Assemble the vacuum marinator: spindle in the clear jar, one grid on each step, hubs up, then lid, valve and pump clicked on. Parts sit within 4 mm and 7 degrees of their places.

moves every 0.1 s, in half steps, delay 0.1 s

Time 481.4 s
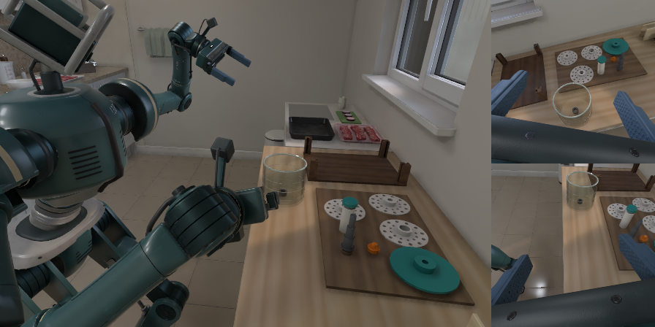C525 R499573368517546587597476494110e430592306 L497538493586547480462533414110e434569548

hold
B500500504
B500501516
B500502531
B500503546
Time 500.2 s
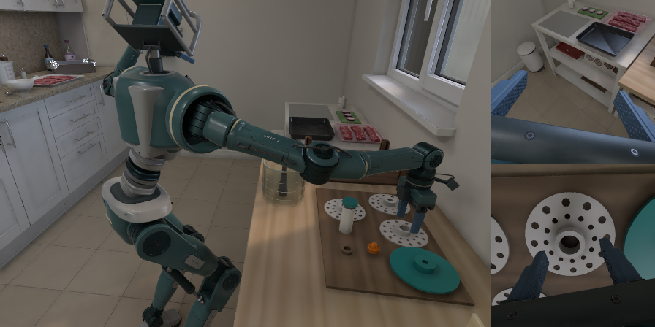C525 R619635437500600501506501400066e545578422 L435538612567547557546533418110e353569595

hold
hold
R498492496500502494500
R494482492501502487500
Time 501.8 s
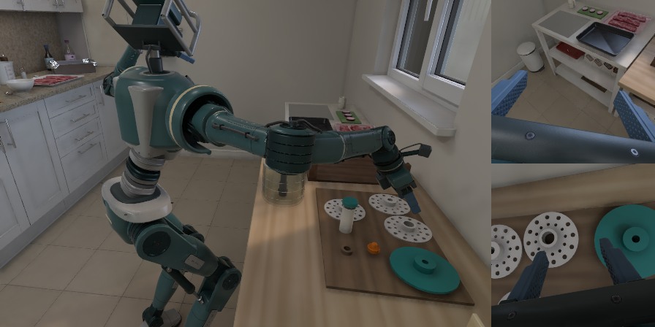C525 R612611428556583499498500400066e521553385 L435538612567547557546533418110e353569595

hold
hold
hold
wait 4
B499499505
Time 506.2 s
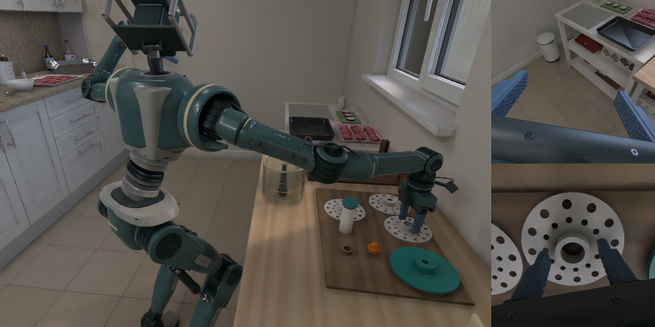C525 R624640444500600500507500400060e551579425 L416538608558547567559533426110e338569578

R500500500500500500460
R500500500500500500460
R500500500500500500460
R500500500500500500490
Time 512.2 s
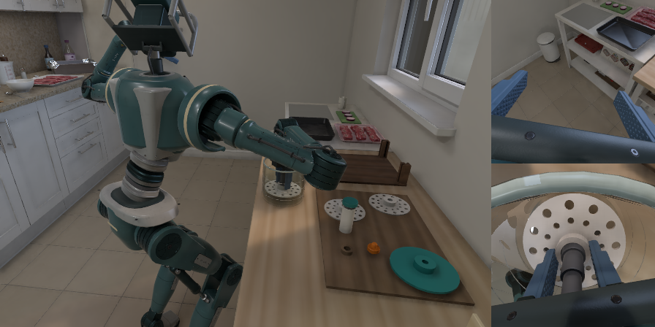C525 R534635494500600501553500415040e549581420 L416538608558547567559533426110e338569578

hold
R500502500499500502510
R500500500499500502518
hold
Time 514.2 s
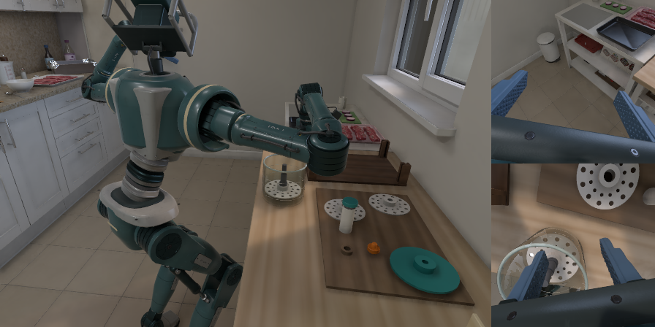C525 R557605482513599503531498405066e546565408 L416538608558547567559533426110e338569578

R578556459502520489500
R573566463504520490500
R568572464505518488500
R563574467505518488500
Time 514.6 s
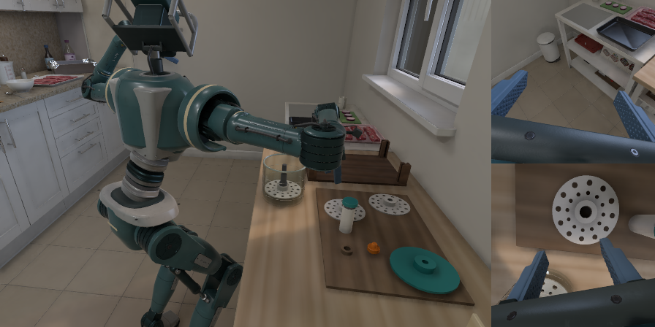C525 R573618473522598502516499401066e540559400 L416538608558547567559533426110e338569578

R555574471504516490500
R538564480501512493500
R522548490501508496500
R508526497503506497500
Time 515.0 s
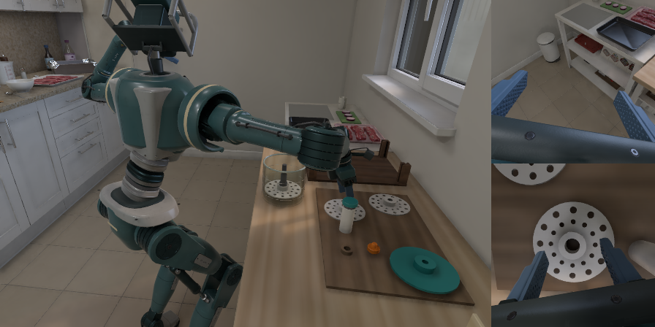C525 R583632467528596501506499400066e540559400 L416538608558547567559533426110e338569578

R500510500501502498500
hold
hold
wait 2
R500512506500500500494
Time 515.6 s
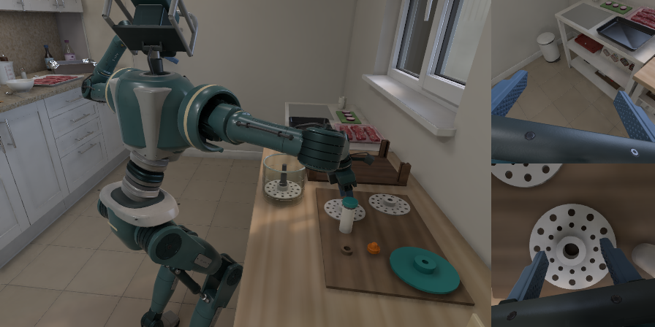C525 R584634467529596501504500400066e540560400 L416538608557547567559533426110e338569578

R502526510
R502532507
R502528501
R500518500
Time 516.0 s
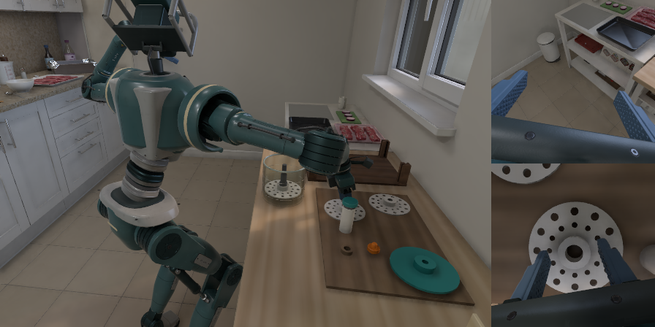C525 R584639468529596501504500400060e541562401 L416538608557547567559533426110e338569578

hold
hold
hold
R500500500500500500460
R500500500500500500460
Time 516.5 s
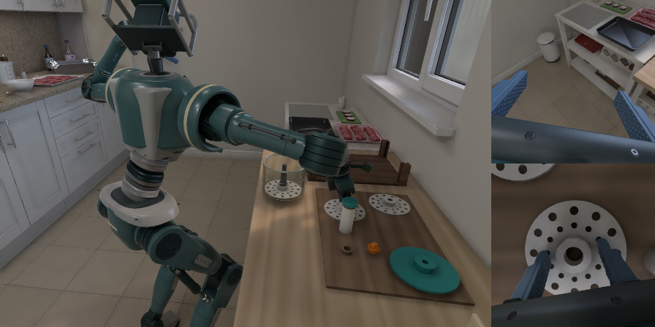C525 R584641468529596501504500400060e541563402 L416538608557547567559533426110e338569578

R500500500500500500460
R500500500500500500460
R500500500500500500460
hold
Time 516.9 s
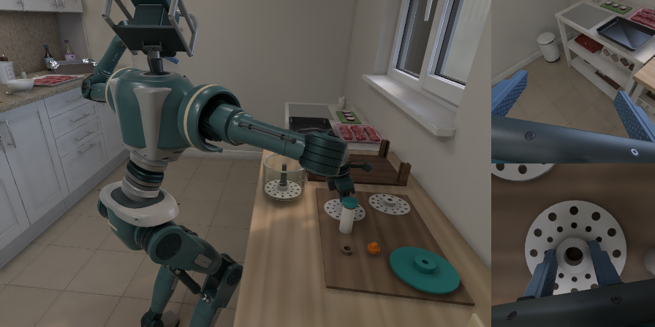C525 R584641468529596501504500400040e541563402 L416538608557547567559533426110e338569578

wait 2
R500486503500498500500
R499464510500494500500
R498444530500488500500
R495432557500480500500
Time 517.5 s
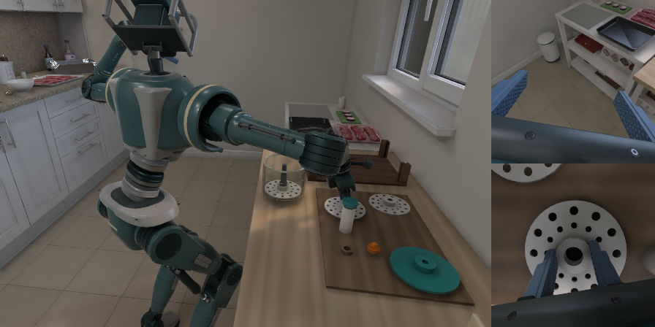C525 R584638469529596502506500400040e541562402 L416538608557547567559533426110e338569578

R494430580500476500500
R493432590500476500500e532540555
R492438594500478500500e536538568
R488440596500478500500
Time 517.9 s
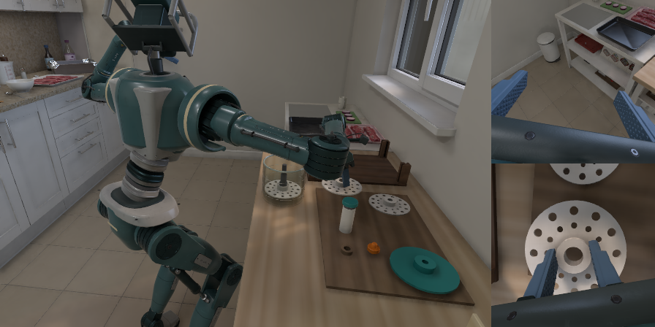C525 R583623484528596506522500403040e546568409 L416538608557547567559533426110e338569578

R479446596500476500500
R470448596501474498500
R457456592501472498500
R442464587500468500500
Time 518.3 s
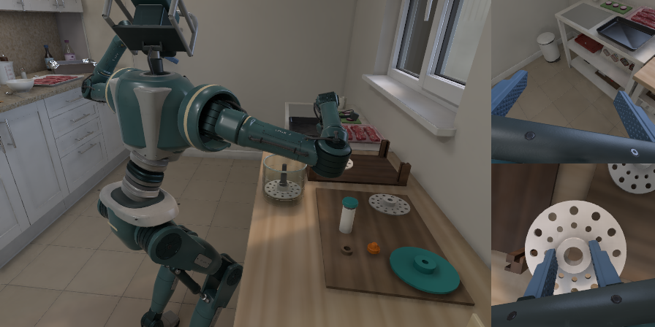C525 R579611505526596511540500408040e553575427 L416538608557547567559533426110e338569578

R427474580500468500500
R414482571500470500500
R406488564500470500500
R405494560500470500500
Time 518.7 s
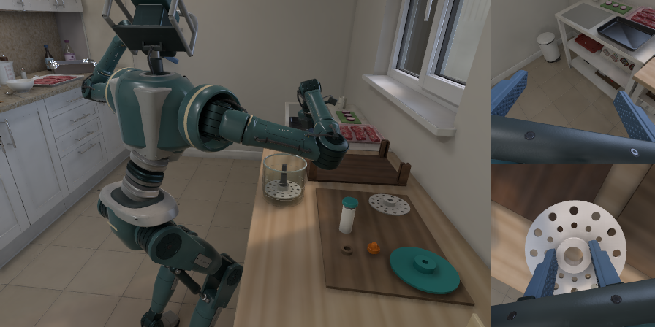C525 R564605523523596517560500420040e556578443 L416538608557547567559533426110e338569578

R416496551500472500500e501492554
R435496538502478501500e501484538
R460496524502488501500e500490524
R484500510
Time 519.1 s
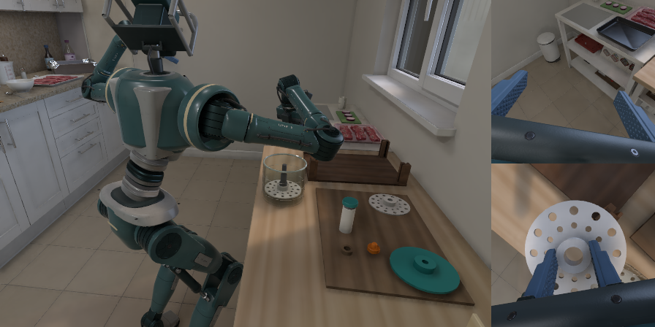C525 R546603534520596521575500433040e556577455 L416538608557547567559533426110e338569578

hold
R500500500
hold
B497498500
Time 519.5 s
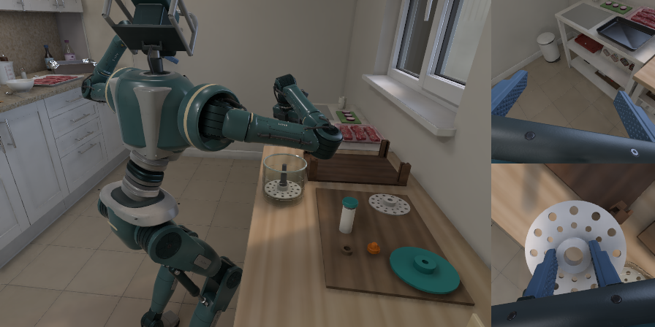C525 R544603535519596522576500435040e556577456 L416538608557547567559533426110e338569578

B490493500
B479485500
B468478500
B459472500
